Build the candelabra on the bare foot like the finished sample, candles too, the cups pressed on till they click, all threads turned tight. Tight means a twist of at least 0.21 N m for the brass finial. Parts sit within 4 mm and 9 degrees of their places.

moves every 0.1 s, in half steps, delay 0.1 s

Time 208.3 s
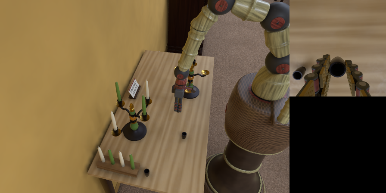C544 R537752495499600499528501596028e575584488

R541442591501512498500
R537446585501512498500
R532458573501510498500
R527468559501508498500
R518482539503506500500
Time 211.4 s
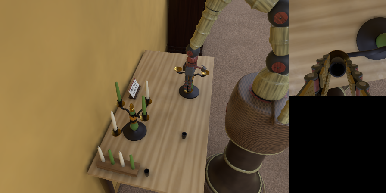C544 R554743526500600500540500592028e589578504

R503534502
R503534502
R503524502
hold
R503506502
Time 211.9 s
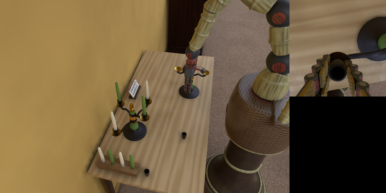C544 R554747526500600500540500592027e587581506

R503498502
R503496502
hold
hold
R503494502
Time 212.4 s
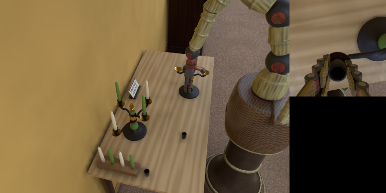C544 R554747526500600500540500592027e587580505

R502492501
hold
hold
R502492501500500500516
hold
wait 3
